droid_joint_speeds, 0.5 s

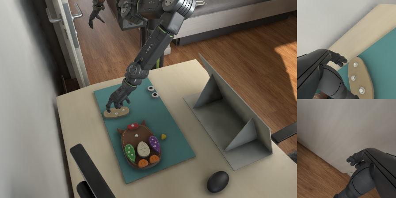R joints 82 128 -132 131 50 -31 19, 160 -427 688, -28 2 -96, 96 -1 -28, 81, tips 13 -10 103, 18 89 104, 3 90 105, -11 90 102, -24 88 86. L joints 35 127 -87 125 21 -2 77, 254 514 802, 0 0 -100, -99 -13 0, 81, tips 12 10 103, 20 -89 104, 5 -89 105, -8 -34 56, -18 -33 50. Torso joints 614. Base. Camera 371 1176 1571, -25 -63 -74, -93 36 0

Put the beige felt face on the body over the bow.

[0.00, 0.00, 0.00, 0.00, 0.00, 0.00, 0.00, 0.00, 0.000, 0.000, 0.000, 0.000, 0.000, 0.000, 0.000, 0.000, 0.000, 0.000, 0.000, 0.000, 0.000, 0.000, 0.000, 0.33, -0.17, -0.01, 0.32, 0.27, -1.42, 0.92, 0.00, 0.000, 0.000, 0.000, 0.000, 0.000, 0.000, 0.000, 0.000, 0.000, 0.000, 0.000, 0.000, 0.000, 0.000, 0.000, 0.000, 0.000, 0.000, 0.000]
